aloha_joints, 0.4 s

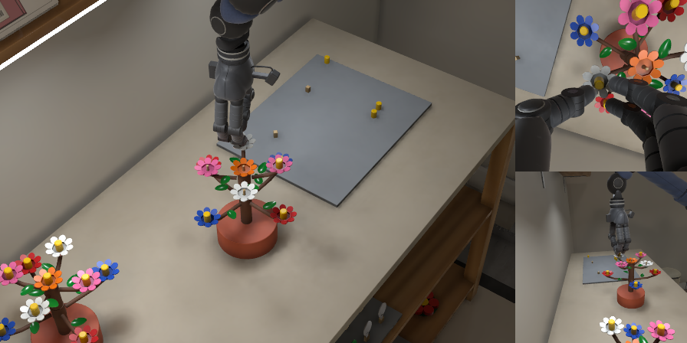R joints 123 13 -118 87 -71 33 68, 829 4 245, -1 2 -100, -6 100 2, 14, tips 0 -19 177, 15 19 178, -15 17 178. Torso joints 550. Base. Camera 306 1153 1390, 27 -65 -71, -93 -36 -3
[2.141, 0.233, -2.059, 1.515, -1.244, 0.577, 1.186, 0.09, 0.000, -0.019, 0.177, 0.015, 0.019, 0.178, -0.015, 0.017, 0.178, 0.550, 0.000, 0.000, 0.000]

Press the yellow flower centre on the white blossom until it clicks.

[2.150, 0.199, -2.063, 1.512, -1.248, 0.589, 1.208, 0.09, 0.000, -0.018, 0.177, 0.015, 0.018, 0.178, -0.015, 0.017, 0.178, 0.551, 0.000, 0.000, 0.000]
